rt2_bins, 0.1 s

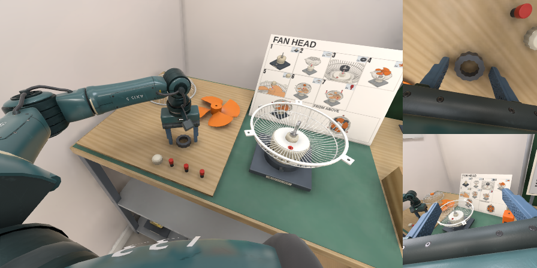R 336 -330 1255, 86 50 -7, 50 -86 8, 110. L 482 257 889, 0 -1 -100, -49 87 -1, 72. Base. Head 23 45. Camera 105 32 1342, 66 28 -70, 39 -92 0

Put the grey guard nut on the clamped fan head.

0 128 128 128 128 128 128 0 128 128 128 128 128 128 180 128 128 128 128 128
